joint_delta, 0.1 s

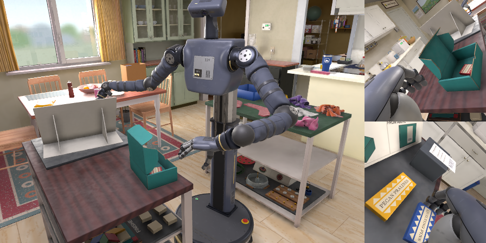R joints -14 49 50 56 69 -62 -48, 297 -764 893, 0 0 -100, 96 -26 0, 70, tips 15 5 125, 21 90 125, 4 91 125, -13 90 122, -27 87 109. L joints 29 46 -22 81 109 -72 -73, 539 251 999, 11 -41 -91, -24 87 -42, 71, tips 15 -4 125, 21 -90 126, 4 -90 125, -12 -91 121, -27 -91 108. Torso joints 809. Base. Camera 1231 771 1468, -72 -60 -34, -63 78 -2

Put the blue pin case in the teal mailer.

R446504516611500431589485t500514500i500491500m500496500r500498500l500500500 L500499500498500500498500t500500500i500500500m500500500r500500500l500499500 B500500500
